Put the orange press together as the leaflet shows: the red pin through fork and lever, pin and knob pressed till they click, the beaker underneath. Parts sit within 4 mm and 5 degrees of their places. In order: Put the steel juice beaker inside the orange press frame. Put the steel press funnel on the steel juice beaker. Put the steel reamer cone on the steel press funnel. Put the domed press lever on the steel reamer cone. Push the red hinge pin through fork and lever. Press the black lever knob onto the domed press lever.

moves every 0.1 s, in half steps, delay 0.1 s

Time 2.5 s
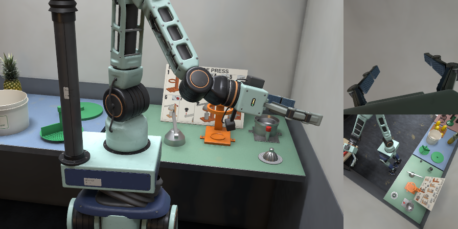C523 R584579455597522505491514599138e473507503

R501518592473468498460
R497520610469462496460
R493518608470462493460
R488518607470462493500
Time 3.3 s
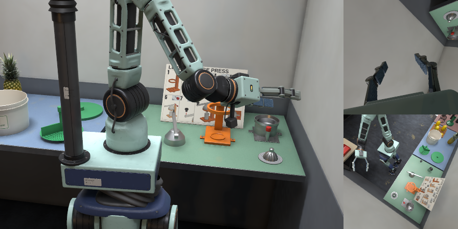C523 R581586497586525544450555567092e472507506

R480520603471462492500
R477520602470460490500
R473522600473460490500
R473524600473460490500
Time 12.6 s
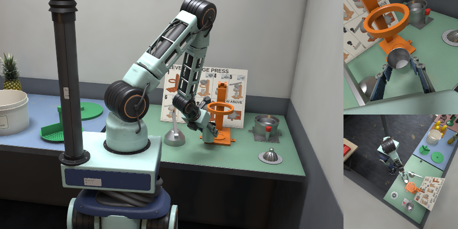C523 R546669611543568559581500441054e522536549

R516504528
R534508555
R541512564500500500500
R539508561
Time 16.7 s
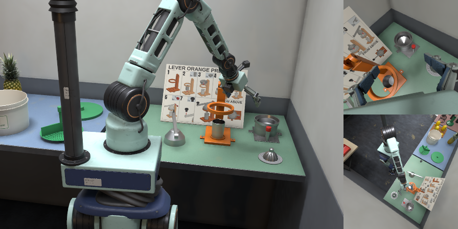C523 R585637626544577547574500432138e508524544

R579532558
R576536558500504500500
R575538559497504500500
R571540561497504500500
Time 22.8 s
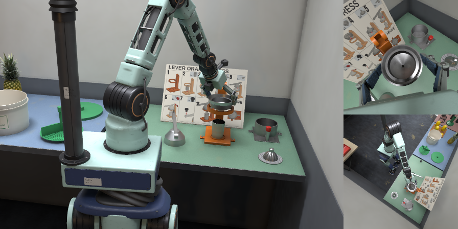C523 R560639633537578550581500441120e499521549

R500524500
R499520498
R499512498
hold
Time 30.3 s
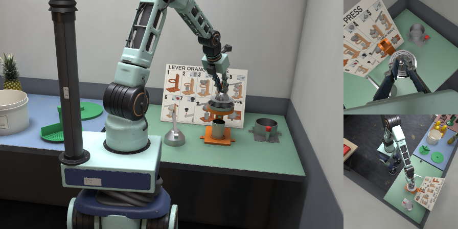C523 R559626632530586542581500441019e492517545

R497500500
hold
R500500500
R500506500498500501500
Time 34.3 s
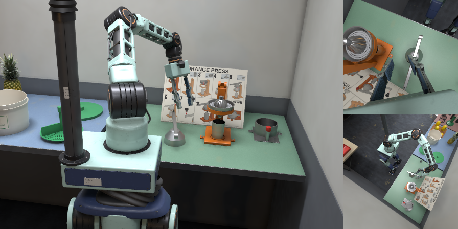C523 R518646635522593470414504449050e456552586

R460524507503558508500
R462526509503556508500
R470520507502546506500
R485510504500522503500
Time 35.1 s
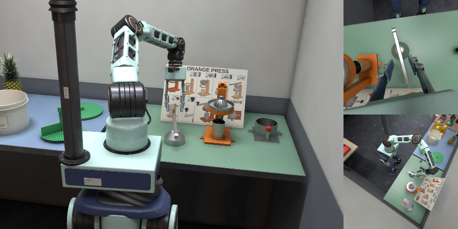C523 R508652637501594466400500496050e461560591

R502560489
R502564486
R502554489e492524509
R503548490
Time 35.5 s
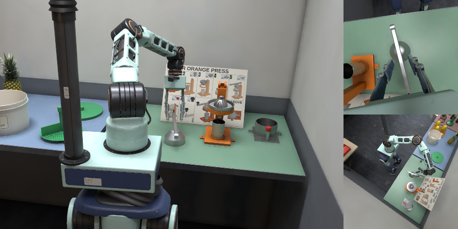C523 R509662635501594466400500495050e460563592

R501540494
R501522494
R500506497
hold
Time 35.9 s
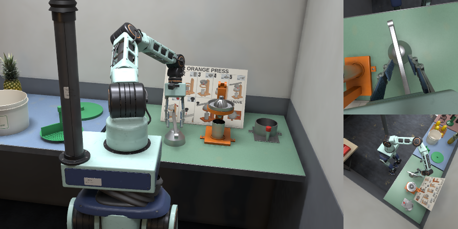C523 R509670633501594466400500495050e460567594

hold
R500500500500500500460
R500500500500500500460
R500500500500500500460
R500500500500500500462
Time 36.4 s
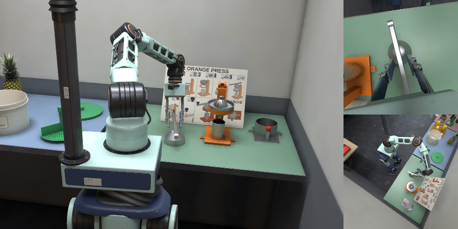C523 R509670633501594466400500495038e460567594

hold
hold
hold
hold
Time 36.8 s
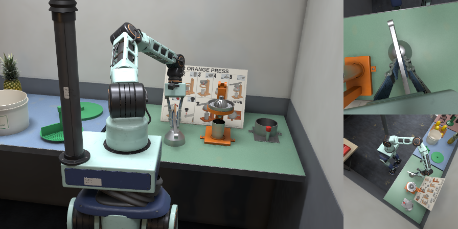C523 R509670633502594466400500495016e460567594

R500482500500496500500
R500450497500492500500
R504424492500478500500
R508420481500456500500
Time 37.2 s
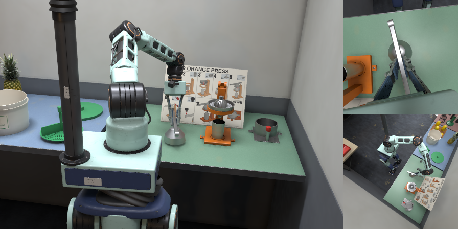C523 R509666633503594466400500492016e459564592

R508428477499442498500
R509436476497440500500
R512440476497440500500
R512442476497440500500
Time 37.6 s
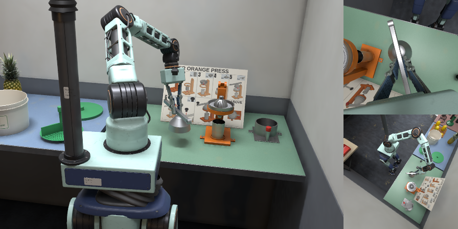C523 R511650628516594471411500454016e452549584

R509440476499440498500
R509440476499440498500
R513438478497440500500
R517438480498442501500
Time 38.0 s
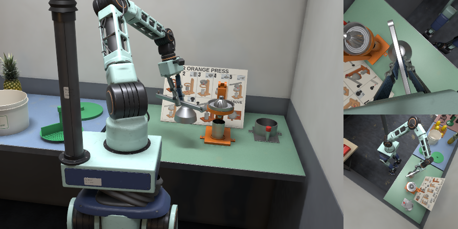C523 R513638623528594482443501418016e449534570

R523438480498440501500
R527438480497440500500
R530436483497442500500
R539434486497440500500
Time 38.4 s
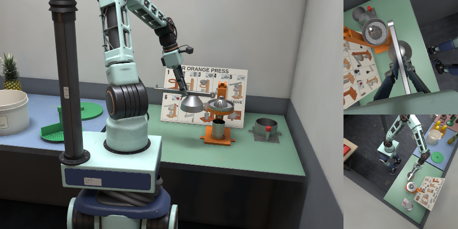C523 R518625618534594496486501401016e454520554

R549432488500440500500
R560432493500440500500
R566438495499440498500
R566450501499440498500
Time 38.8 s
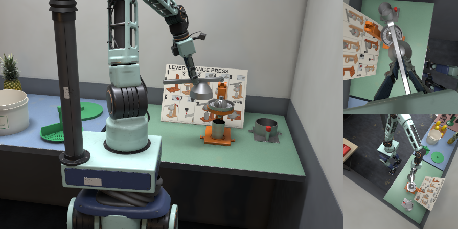C523 R529610616531594512533501406016e466511538

R565466506499440498500
R560484510499440498500
R558504514500438497500
R556518518500438497500
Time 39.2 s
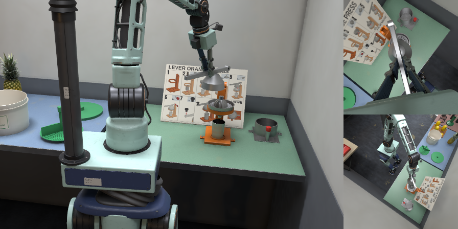C523 R541603617524594523568501426016e474511536

R553530520500440497500
R552540523500440497500
R542550519500450497500
R526558511500466497500
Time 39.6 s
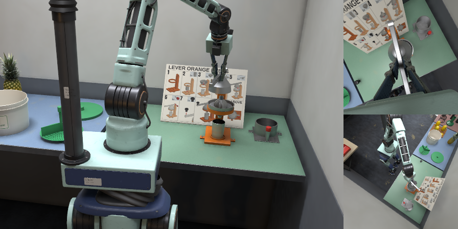C523 R555609622509594532596501471016e485516545

R511548504500482497500
R501520502
hold
R499496498
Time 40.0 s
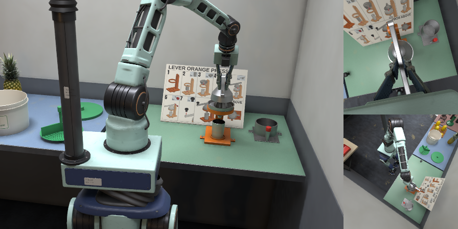C523 R559619624505594533599500487016e492520550

hold
R499498498501500502500
R498500501
R498502501501500502500
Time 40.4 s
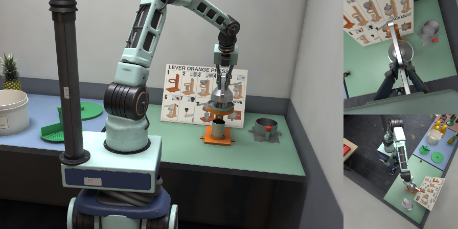C523 R559619624505594533599500487016e492520550

R498508501
R499514498e499504508
R500520497
R499522498
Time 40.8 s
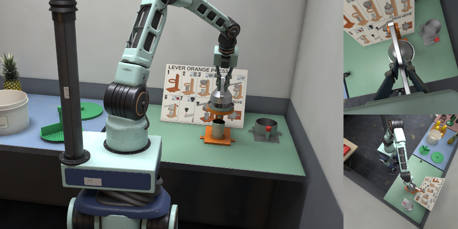C523 R558621624504594534599501487016e492520551

R499522498
R500520500
R500514500
R499506498
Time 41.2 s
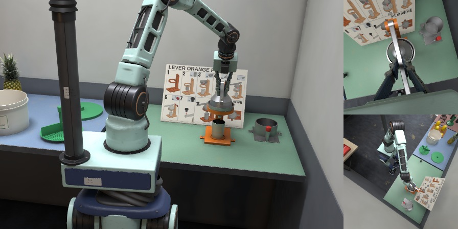C523 R558627624504594534599501487016e493522553

hold
hold
hold
R500502500500500500538
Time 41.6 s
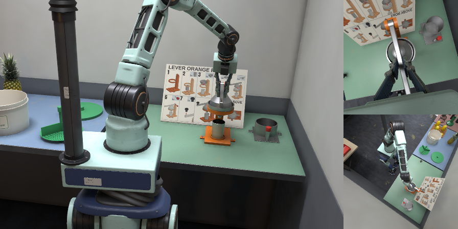C523 R558628624504594534599501487016e493522553

hold
R500502500
hold
hold
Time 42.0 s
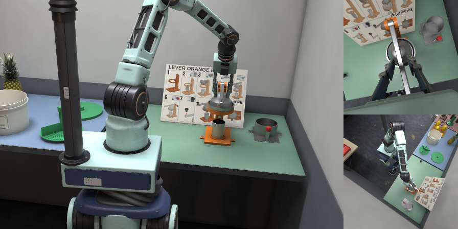C523 R558628624504594534599501487041e494522553

hold
R501482494
R500448487
R518434487506502498500
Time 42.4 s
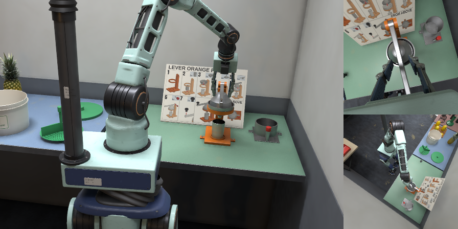C523 R558625623504594534599501487054e493521552

R550446493512506496500
R576476501519510496500
R589506508527512492500
R592528509530514490500
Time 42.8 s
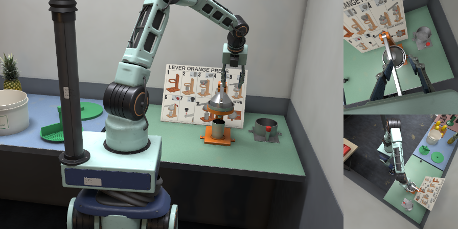C523 R570616622509589544598499481054e495519547

R589542505530516490500
R588552507530516490500e566528495
R582556506530514490500e570536493
R578564504527514490500e577542489
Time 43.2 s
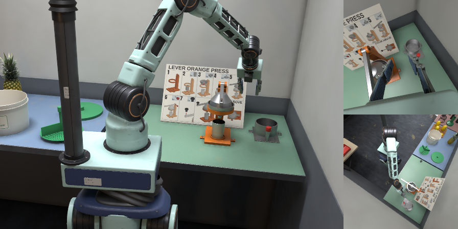C523 R590625624520576561596499470054e508524547

R574570502524512492500
R566574505520510493500
R559580505516510495500
R552584506514508495500
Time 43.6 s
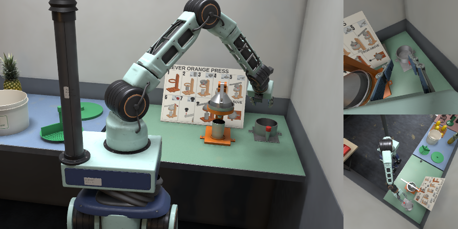C523 R605640626529564571593499462054e525535545

R549586506511506494500
R538568504509504496500
R518534501
R502506499502502499500
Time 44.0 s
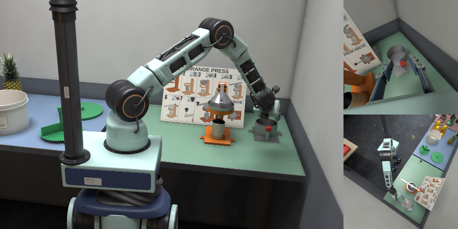C523 R615656626534558574591500459054e537551547

R497500500
hold
hold
hold
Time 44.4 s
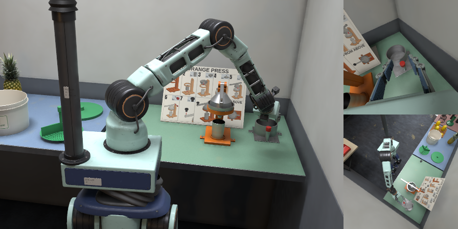C523 R615656626534557574591500458054e538552547

R503524510
R506546521
R507552522
R507542520
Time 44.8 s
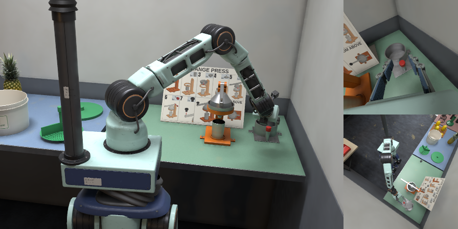C523 R616663629534558574591500458054e539556549

R506534515
R505530514
R504518509
hold
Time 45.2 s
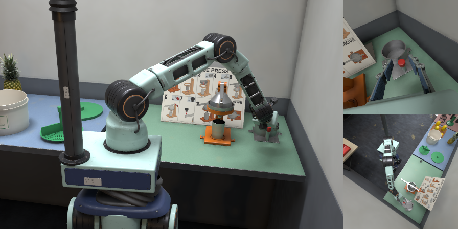C523 R617670633534558574591500458054e542564552

hold
hold
R500500500500500500460
R500500500500500500460
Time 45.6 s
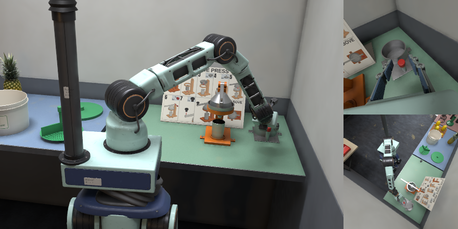C523 R617670633534557574591500458054e542565553

R500500500500500500460
R500500500500500500467
hold
hold
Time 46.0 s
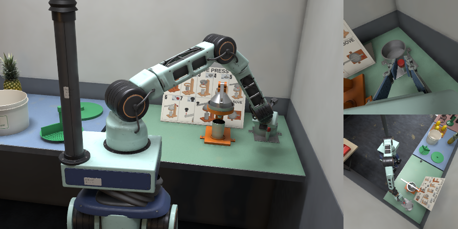C523 R617670633534557574591500458023e542565553

R500494500
R500470500
R498440501501500502500
R494426502500502510500
